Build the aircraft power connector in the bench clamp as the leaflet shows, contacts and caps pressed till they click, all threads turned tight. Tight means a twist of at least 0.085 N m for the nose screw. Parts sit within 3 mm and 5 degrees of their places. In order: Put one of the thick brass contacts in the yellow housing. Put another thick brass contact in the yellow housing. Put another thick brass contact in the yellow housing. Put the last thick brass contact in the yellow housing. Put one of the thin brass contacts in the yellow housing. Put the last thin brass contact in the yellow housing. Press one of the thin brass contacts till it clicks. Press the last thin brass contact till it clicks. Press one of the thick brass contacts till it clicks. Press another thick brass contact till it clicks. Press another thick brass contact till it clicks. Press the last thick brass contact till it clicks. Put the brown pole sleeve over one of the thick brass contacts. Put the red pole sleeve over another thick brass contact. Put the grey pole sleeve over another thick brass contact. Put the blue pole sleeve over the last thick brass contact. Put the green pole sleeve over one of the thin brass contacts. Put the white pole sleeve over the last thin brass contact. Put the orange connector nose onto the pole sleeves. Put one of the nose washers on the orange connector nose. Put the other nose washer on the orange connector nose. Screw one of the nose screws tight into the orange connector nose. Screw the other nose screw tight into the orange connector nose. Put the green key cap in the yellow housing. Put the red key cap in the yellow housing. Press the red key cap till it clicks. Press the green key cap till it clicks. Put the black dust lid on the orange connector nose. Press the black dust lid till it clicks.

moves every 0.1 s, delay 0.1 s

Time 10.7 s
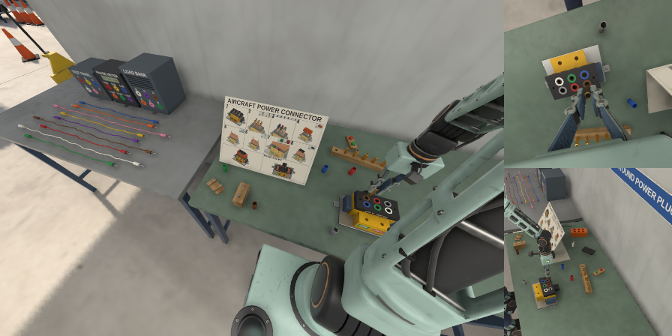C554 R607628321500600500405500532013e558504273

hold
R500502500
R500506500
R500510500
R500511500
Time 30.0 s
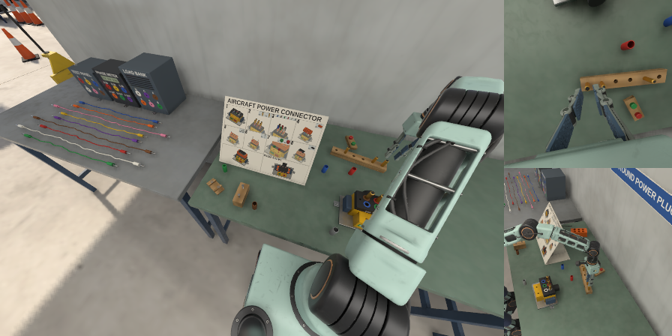C554 R653639370499600499405500532026e592549311

hold
hold
hold
hold
hold
R501508499
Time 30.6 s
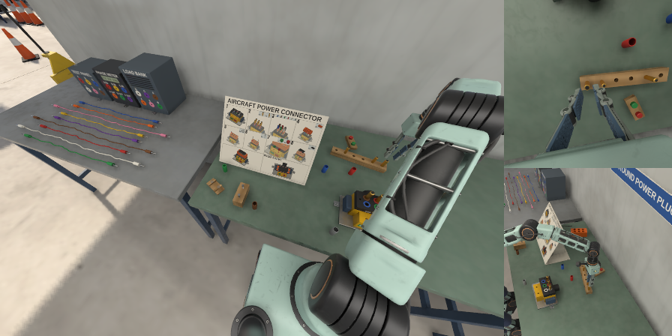C554 R653640370500600500405500532026e592549311

R502516499
R501519499
R500517499
R500515500
R501513500
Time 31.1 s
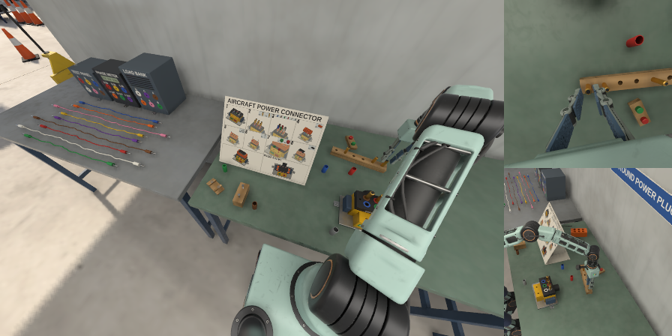C554 R653647370500600500405500532026e593552312

R500508500
hold
hold
hold
R500500500500500500474
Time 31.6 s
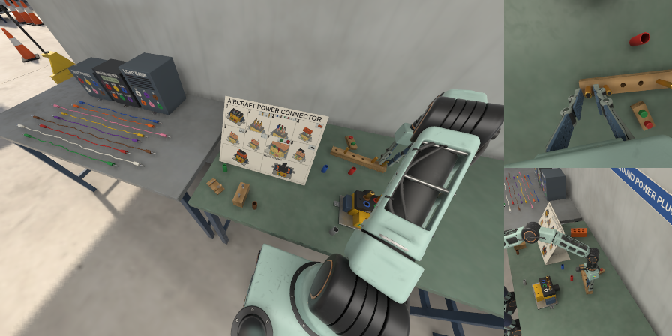C554 R653650370500600500405500532026e593553312

hold
hold
hold
hold
hold
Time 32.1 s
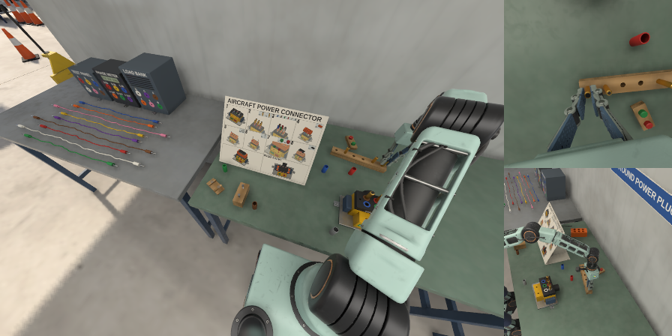C554 R653650370500600500405500532014e593553312

R500498500
R500491500
R499482499
R492474491
R484470481
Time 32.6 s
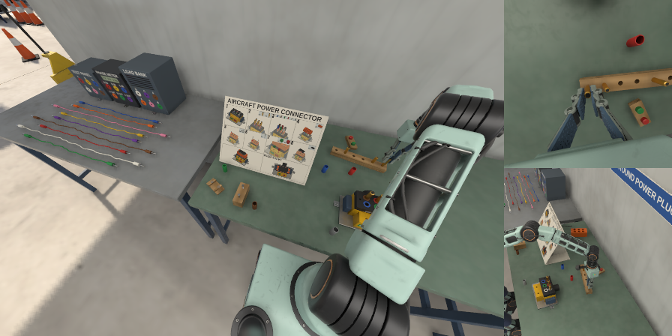C554 R653645369500600500405500532013e592551311

R476469472
R470471467
R468472465
R469471465
R469472465
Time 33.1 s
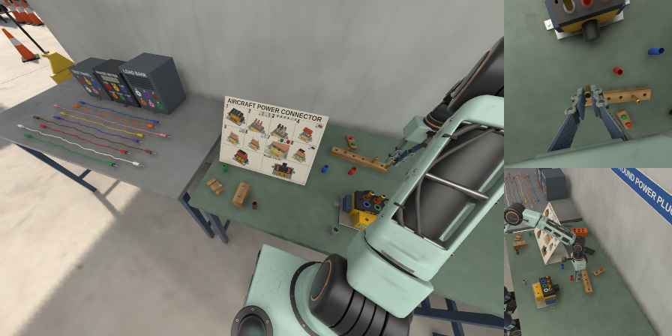C554 R639629353501600501405500532013e580527300

R468472465
R468472464
R469472464
R469472465
R469472465
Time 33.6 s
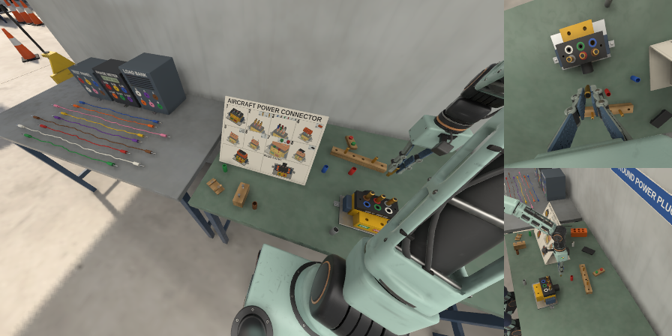C554 R622614334501600501405500532013e565509281

R469476465
R470484466
R475502472
R482519480
R491529490
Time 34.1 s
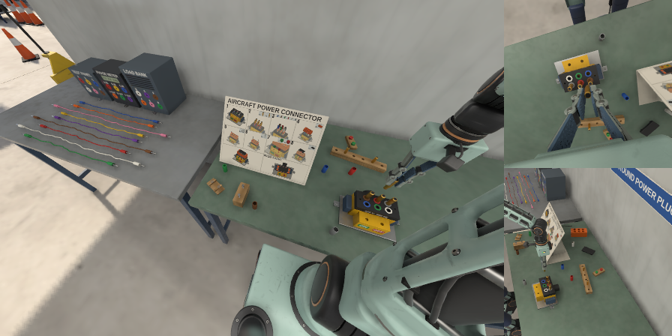C554 R607608317500600501405500532013e552501260

R497531496
R499530499
R500528500
R500525500
R500522500
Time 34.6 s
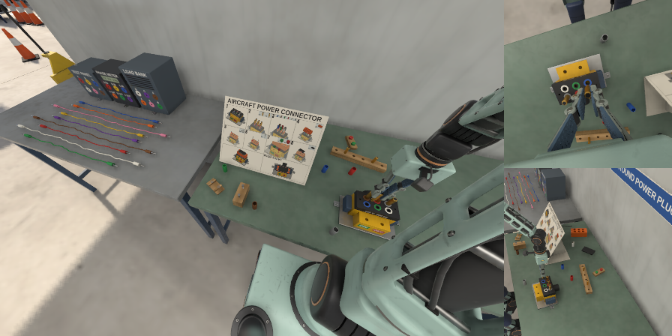C554 R606625315500600500405500532013e555502265

R500512500
hold
hold
R500500500
hold
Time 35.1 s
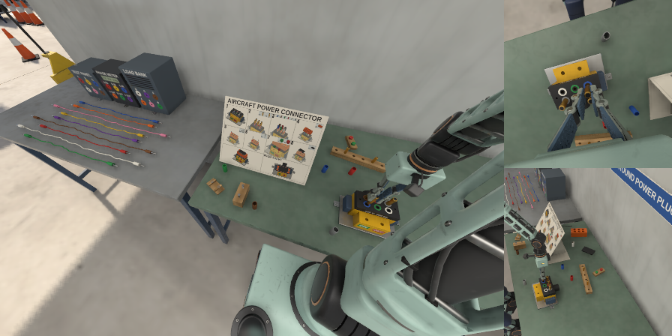C554 R606629315500600500405500532013e557503268

hold
hold
R500502500
R500505500499500500500
R500506500
R501507501
